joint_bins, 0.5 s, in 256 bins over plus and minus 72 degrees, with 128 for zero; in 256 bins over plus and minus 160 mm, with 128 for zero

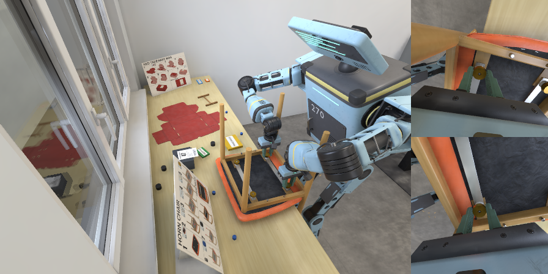R joints 90 32 -106 125 63 -80 8, 305 -107 75, 0 -1 -100, 100 -1 0, 28. L joints 115 22 -133 126 69 -55 -160, 305 117 76, 0 1 -100, 100 3 0, 28. Torso joints 473. Base. Camera 807 708 945, -15 -77 -62, -97 24 -6

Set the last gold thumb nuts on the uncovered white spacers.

131 128 126 129 128 130 124 89 128 129 129 129 127 126 134 102 127 128 128 128
